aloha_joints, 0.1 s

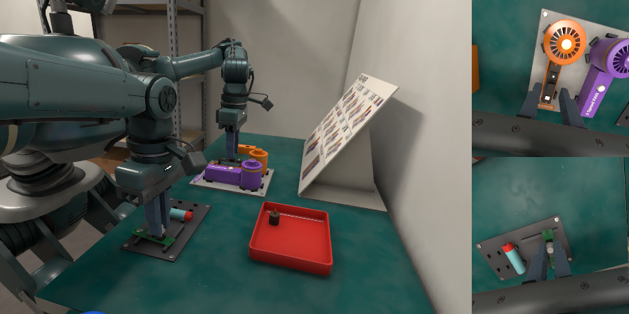R joints 112 48 -109 133 -81 79 -92, 321 -161 844, 0 0 -100, -11 -99 0, 11. L joints 111 50 -106 127 102 -82 74, 350 169 861, 0 -1 -100, 0 -100 1, 30. Torso joints 256. Base. Camera 529 -477 1114, -23 90 -37, 96 27 4
[1.946, 0.867, -1.849, 2.212, 1.778, -1.431, 1.293, 0.27, 1.960, 0.845, -1.904, 2.322, -1.410, 1.375, -1.609, 0.10, 0.256, 0.000, 0.000, 0.000]

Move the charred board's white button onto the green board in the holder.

[1.916, 0.865, -1.866, 2.219, 1.739, -1.408, 1.303, 0.27, 1.944, 0.846, -1.914, 2.329, -1.441, 1.360, -1.600, 0.08, 0.256, 0.000, 0.000, 0.000]
